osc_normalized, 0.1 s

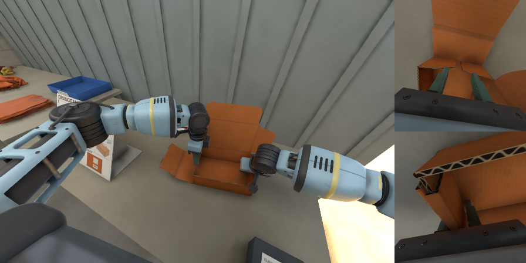R 579 -102 23, 39 3 -92, -7 100 0, 24. L 548 125 89, 2 0 -100, 100 4 2, 49. Base. Camera 196 24 534, 74 22 -64, 28 -96 0

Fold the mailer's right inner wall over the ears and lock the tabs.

[0.000, 0.000, 0.000, 0.000, 0.000, 0.000, 0.56, 0.000, 0.000, 0.000, 0.000, 0.000, 0.000, 0.10, 0.000, 0.000, 0.000]
